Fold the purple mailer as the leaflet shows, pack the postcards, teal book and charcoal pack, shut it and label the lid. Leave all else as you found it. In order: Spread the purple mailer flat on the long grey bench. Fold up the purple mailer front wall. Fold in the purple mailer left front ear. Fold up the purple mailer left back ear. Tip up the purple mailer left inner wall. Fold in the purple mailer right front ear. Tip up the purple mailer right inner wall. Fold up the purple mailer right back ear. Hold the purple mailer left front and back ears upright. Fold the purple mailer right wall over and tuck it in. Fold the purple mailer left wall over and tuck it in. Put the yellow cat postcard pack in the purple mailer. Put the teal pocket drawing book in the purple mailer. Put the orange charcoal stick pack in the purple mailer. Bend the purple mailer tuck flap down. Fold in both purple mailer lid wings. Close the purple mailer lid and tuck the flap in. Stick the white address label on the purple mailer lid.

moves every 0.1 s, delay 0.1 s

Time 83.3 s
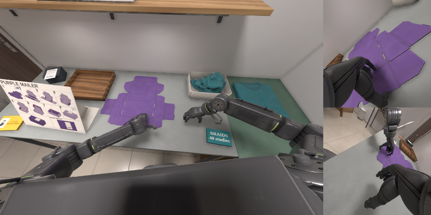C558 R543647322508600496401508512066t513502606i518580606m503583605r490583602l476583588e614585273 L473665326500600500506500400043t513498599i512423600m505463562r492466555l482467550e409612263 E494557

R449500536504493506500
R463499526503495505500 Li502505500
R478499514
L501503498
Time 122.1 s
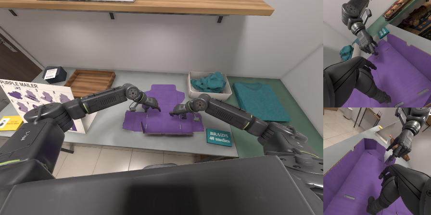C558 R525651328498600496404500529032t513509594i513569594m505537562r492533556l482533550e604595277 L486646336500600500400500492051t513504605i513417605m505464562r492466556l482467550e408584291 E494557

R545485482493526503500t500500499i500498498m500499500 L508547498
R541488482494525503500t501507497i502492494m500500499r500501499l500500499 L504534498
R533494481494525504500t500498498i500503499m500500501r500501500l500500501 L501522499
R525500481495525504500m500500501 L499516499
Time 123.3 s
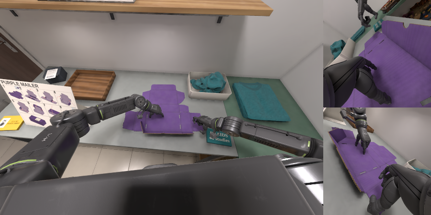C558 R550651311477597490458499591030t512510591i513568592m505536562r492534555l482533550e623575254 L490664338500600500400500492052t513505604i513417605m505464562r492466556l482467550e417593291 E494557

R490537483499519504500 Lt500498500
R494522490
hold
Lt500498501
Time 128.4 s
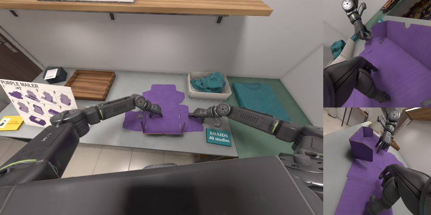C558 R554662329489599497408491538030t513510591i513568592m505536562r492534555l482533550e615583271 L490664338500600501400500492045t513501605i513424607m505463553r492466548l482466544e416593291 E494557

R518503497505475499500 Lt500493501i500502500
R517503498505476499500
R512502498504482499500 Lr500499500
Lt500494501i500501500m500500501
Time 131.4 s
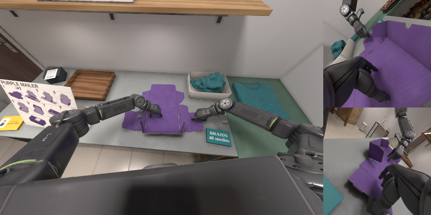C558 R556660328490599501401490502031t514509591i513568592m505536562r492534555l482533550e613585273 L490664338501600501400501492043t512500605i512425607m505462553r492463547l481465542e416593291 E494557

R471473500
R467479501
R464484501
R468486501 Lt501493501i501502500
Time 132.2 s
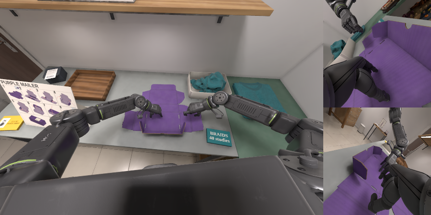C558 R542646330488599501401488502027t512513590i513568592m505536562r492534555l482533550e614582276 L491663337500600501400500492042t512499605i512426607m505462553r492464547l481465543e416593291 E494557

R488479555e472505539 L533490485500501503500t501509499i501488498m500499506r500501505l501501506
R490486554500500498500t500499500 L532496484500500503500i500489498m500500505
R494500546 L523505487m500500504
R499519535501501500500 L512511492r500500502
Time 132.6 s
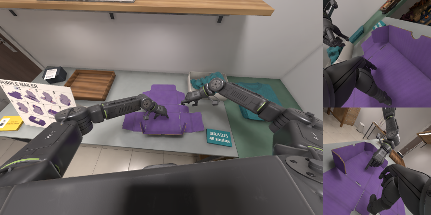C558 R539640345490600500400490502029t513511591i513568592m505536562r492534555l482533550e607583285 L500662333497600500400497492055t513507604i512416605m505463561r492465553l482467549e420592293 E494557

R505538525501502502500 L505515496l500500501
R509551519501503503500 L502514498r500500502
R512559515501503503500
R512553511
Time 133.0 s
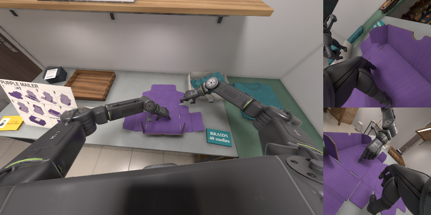C558 R541651355488599500401488503029t513511591i513568592m505536562r492534555l482533550e598589292 L502664332498600501400498492055t513507604i512416605m505463563r492465554l482467550e423594293 E494557

R509536506 Li502498500r500501501
hold
R502507500
hold
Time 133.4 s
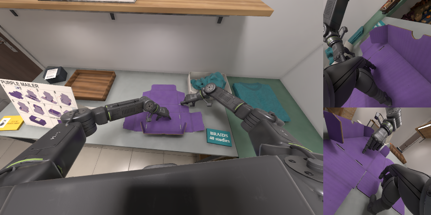C558 R543662357487599501401487505029t513511591i513568592m505536562r492534555l482533550e592595293 L503664333499600501400499492056t513507604i512414605m505463563r492466556l482467550e423594293 E494557

hold
Lt499499500
Li502500500
hold
R502501500
hold
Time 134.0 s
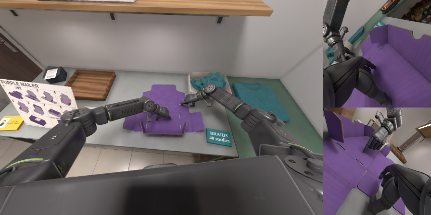C558 R543663357487599501401487505029t513511591i513568592m505536562r492534555l482533550e591595293 L503664333499600501400499492056t513507604i512413604m505463563r492466556l482467550e423594293 E494557

Li503501501
hold
Li503502501
L499509498499501503500
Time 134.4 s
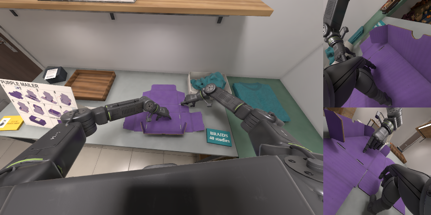C558 R544663357487599501401487505029t513511591i513568592m505536562r492534555l482533550e591595293 L503664333499600501400499492056t513507604i512413605m505463563r492466556l482467550e423594293 E494557

hold
R500501500 Lt498498500
R500507500
R498512499 Li502503501
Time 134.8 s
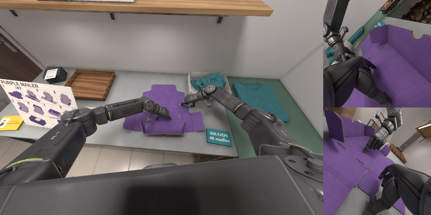C558 R544663357487599501401487505029t513511591i513568592m505536562r492534555l482533550e591595293 L502664333499600500400499492056t513507604i512413604m505463563r492466556l482467550e423594293 E494557

R496512499 Li503504501
R492508500 Lt499497500
R491503500 Lt499495501
R490501500 Li503505502
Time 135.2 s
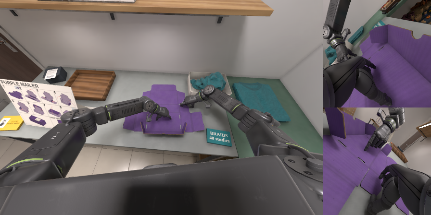C558 R543666357487599501401487505029t513511591i513568592m505536562r492534555l482533550e589597293 L502664333499600500400499492057t513507604i512413604m505463563r492466556l482467550e423594293 E494557

Lt498495501i503506502
R494500500500500501500
Li503507502
Li503508502
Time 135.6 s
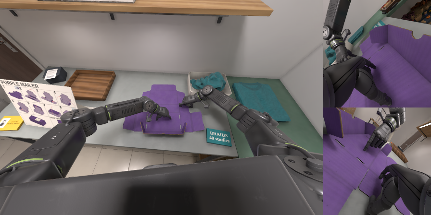C558 R541666357487599502401487505031t513508591i513568592m505536562r492534555l482533550e588597294 L502664333499600500400499492056t513507604i512413604m505463563r492466556l482467550e423594293 E494557

Li503510502
Rt500503500 Li503511503
Rt500504499 Li503512503
Li503514503
hold
R496500499t499504499
R497497499t499504499
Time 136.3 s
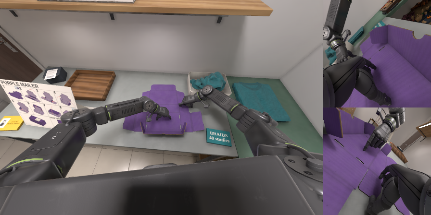C558 R540666358487599502401487505031t513509591i513568592m505536562r492534555l482533550e588597294 L502664333500600500400500492054t512506604i513415605m505463563r492466556l482467550e423594293 E494557

R496492499
R493482499e509491501
R489473499500500501500t500505498
R483468499 Lt500497501
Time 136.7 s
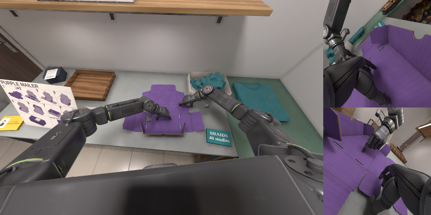C558 R540663357487599502401487505031t513509592i513568592m505536562r492534555l482533550e589596293 L502664333500600500400500492054t512506604i513416605m505463563r492466556l482467550e423594293 E494557

R477468500 Lt500497500
R470473500500500502500t500504498
R465479500
R461487500
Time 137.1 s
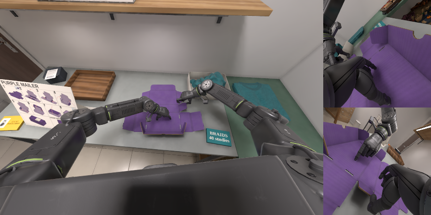C558 R534653358486599502401486505028t513512590i513568592m505536562r492534555l482533550e592592294 L502664333500600501400500492053t512505604i513416605m505463563r492466556l482467550e423594293 E494557

R459495500499499502500 Lt501498501
R459504500t500499500
R462511501
R465519500500500502500t500496501
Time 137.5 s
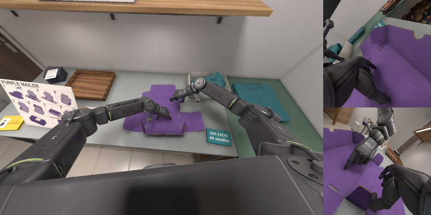C558 R522651358485599501401485505024t513515589i513568592m505536562r492534555l482533550e589593297 L503664333500600501400500492053t512505604i513415605m505463563r492466556l482467550e423594294 E494557

R472521500t500494501
R487506500t500494501e493502503 Lt502498500
R504488499
R520476499500500500500t500497500
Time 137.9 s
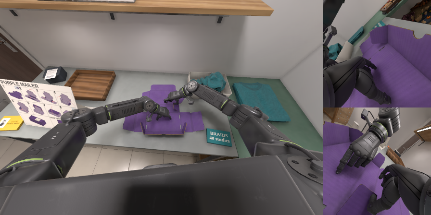C558 R514655357483599501402483505030t513510591i513568592m505536562r492534555l482533550e582596298 L503664333500600500400500492053t513505604i513415605m505463563r492466556l482467550e423594293 E494557

R530475499500500498500t500499500i500497500
R537482499500499495500i500495500
R542491499499499492500t500501500
R544501500499498492500t500502500i500499500
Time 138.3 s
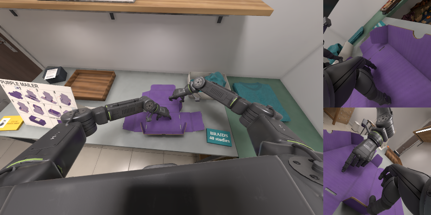C558 R524648357486599502401486505030t513509591i513565592m505536562r492534555l482533550e589591297 L503664333500600500400500492053t513505604i513415605m505463563r492466556l482467550e423594293 E494557

R541510500499499493500t500506499i500497499m500500499r500500499l500500499
R527518500t500502500i500497500m500501500r500500501l501500500
R512522500t501505500i501495500m500500501
R500518500500499498500t501504500i501495500m500500501r500500501
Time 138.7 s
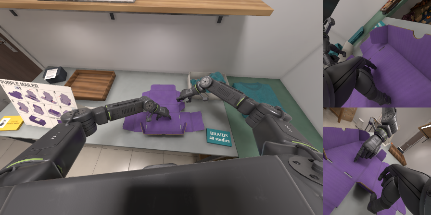C558 R535651357493600501400493504024t513512591i514562591m505537562r492534555l482533550e593589296 L503664333500600500400500492053t513505604i513415605m505463563r492466556l482467550e423594293 E494557

R495511500500499497500i501495500
R494505501500499497500t500503500i500495500 Lt502498500
R493502501500499497500t500503500i500495500
R493502501500499497500t500504500i500495500
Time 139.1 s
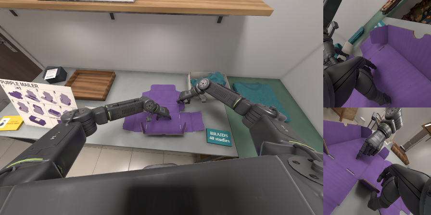C558 R534655358495600501400495503017t514517591i514556591m505537563r492534556l483533550e591591296 L503664333500600500400500493053t513505604i513415605m505463563r492466556l482467550e423594293 E494557

R493502501500499496500t501504500i501495500 Li502513503
R493502501t501504500i501495500
R493501501500500497500t501504500i501496500 Li501513502
Rt500505500i500497500 Li501513502
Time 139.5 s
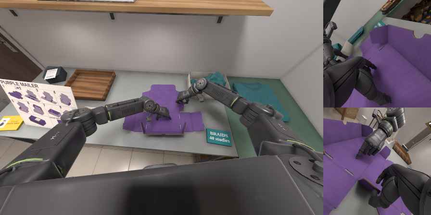C558 R532655358499600500400499502009t514522591i515550592m505537563r492534556l483533550e589591298 L503664333499600500400499493053t513504604i513415605m505463563r492466556l482467550e423594293 E494557

R497500500t500505500
Rt500504500
Rt500504499i500496500
Rt500504500i500495500
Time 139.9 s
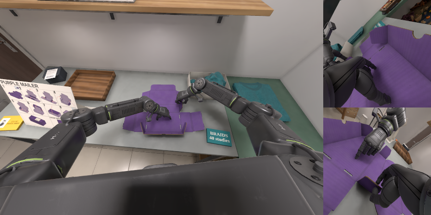C558 R532656358500600500400500502003t514526591i515548592m505537563r492534556l483533550e589591298 L503664333500600500400500493053t513504604i513415605m505463563r492466556l482467550e423594293 E494557

Rt500504500i501495500
Rt500504500 Lt502499500
Rt500500499i500499499
Rt501505496i501495496m500500498r500500498l500500499 Lt503499500
Rt502510494i502490493m500500497l500500498
Rt502513493i503488492r500500497
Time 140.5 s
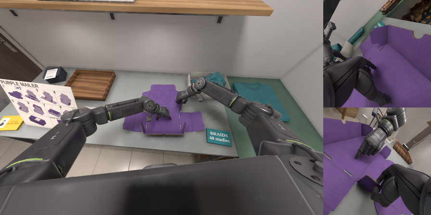C558 R532656358500600500400500502000t514530590i516543591m505537562r492534556l483533550e589591298 L503664333500600500400500493053t513505603i513415605m505463563r492466556l482467550e423594293 E494557

Rm500500497l501500498
Rt502513493r500500498l501500498
Ri503488492m500500497r500500498
Rr500500498l500500498
Rm500500497r500500498l500500498
hold
Rm500500498r500500498l500500498
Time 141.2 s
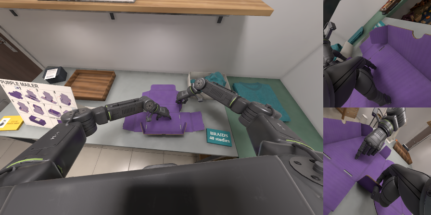C558 R531656358500600500400500502000t515531590i516543591m505537556r492534551l483533545e589591298 L503664333500600500400500493053t513505603i513415605m505463563r492466556l482467550e423594293 E494557

Rm500500498r500500498
hold
hold
Rm500501498r500501499l500501500
hold
hold
hold
Ri503488491r499501499l500501499
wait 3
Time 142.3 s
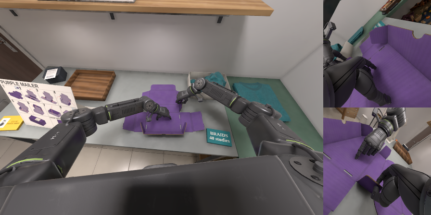C558 R531656358500600500400500502000t515531590i516543591m505538552r491535547l482535543e589591298 L503664333500600500400500493053t513505603i513415605m505463563r492466556l482467550e423594293 E494557

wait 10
R499497494504499499500
R498493488509498499500e518494490
R498491482513498499500e527493483
R499491477515499500500e530492480
R499493474516500500500
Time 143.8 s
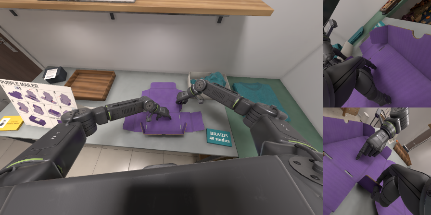C558 R531654356501600508400501501000t515531590i516543591m505538552r491535547l482535543e593590295 L503664332500600500400500493053t513505603i513415605m505463563r492466556l482467550e423594293 E494557

R499495472516500500500
R499498471517500500500
R499501471517500500500
R499505471517499500500
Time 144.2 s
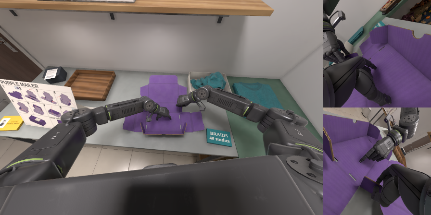C558 R531652349501597525400501501000t514531590i516543591m505538552r491535547l482535543e602588288 L503664332500600500400500493053t513505603i513415605m505463563r492466556l482467550e423594293 E494557

R499508472516499500500
R499511473516499501500
R500514475516500501500
R499517476517500500500
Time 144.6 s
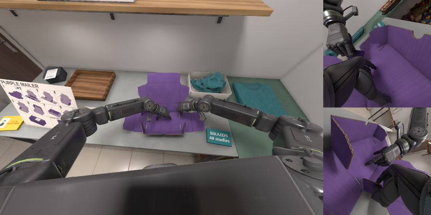C558 R531653342501590543400501501000t514531590i516543591m505538552r491535547l482535543e607588281 L503664333500600500400500493053t513505603i513415605m505463563r492466556l482467550e423594293 E494557

R500518479516500500500
R499515485512500500500
hold
hold
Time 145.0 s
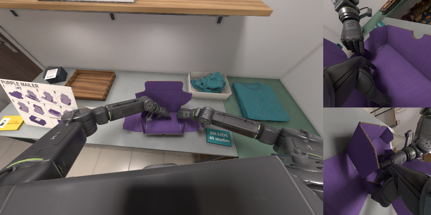C558 R531657336501582557400500501000t514531590i516543591m505538552r491535547l482535543e609593273 L503664333500600501400500493053t513505603i512415605m505463563r492466556l482467550e423594294 E494557

hold
hold
hold
hold
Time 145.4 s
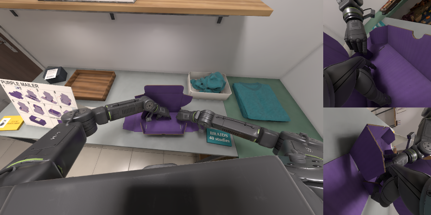C558 R531658336500580560400500501000t514531590i516543591m505538552r491535547l482535543e609594271 L503664333500600500400500493053t513505603i512415605m505463563r492466556l482467550e423594293 E494557

hold
hold
hold
Li503513502
hold
hold
Li502513503
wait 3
R501503498501500500500 L490489495500500502500t503500500i502511502
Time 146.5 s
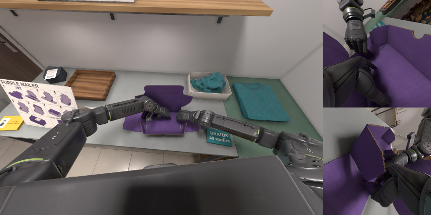C558 R531658335500580560400500501000t514531590i516543591m505538552r491535547l482535543e609594271 L503664333500600500400500493053t514504603i513415605m505463563r492466556l482467550e423594293 E494557

R501504496 L483469493t503502500i502509502e473480502
L476449491501499500500t500504500e461471501
L473439491503499499500t497505500i499494499
L468446490509500499500t497504500i498488497
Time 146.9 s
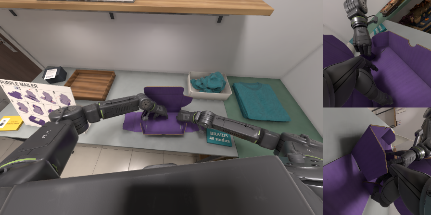C558 R531658334500580560400500500000t514531590i516543591m505538552r491535547l482535543e609594269 L498655331499600501400499492051t516507604i515424607m505463563r492466556l482467550e417590293 E494557

L464456491515500501500i498489497
L461465492521500501500i499493498
L459470493524500502500
L459472493525500502500
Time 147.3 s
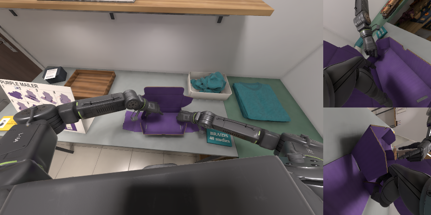C558 R531658334500580560400500500000t514531590i516543591m505538552r491535547l482535543e609594269 L487641329499598518400500492060t513510603i513412604m505463563r492466556l482467550e402582288 E494557

L461474493524500502500
L472481494518500501500
L484489496
hold
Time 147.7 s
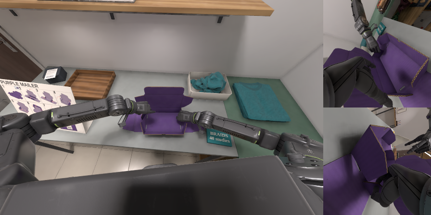C558 R531659334500580560400500500000t514531590i516543591m505538552r491535547l482535543e610594269 L476633328497591541400500492061t513510603i513411604m505463563r492466556l482467550e390578278 E494557

R500502499
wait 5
L499500499
hold
hold
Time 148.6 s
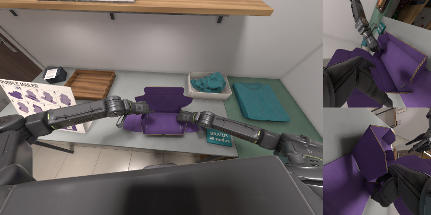C558 R531659334500580560400500500000t514531590i516543591m505538552r491535547l482535543e609594269 L475633328497590542400500492061t513510603i513411604m505463563r492466556l482467550e388578276 E494557

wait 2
Li501500500m500500503
Li502500500m499499517r500502510l501502505
Li504500500m498482535r498490534l501500522
Li504500500m498454538r498464545l498480538
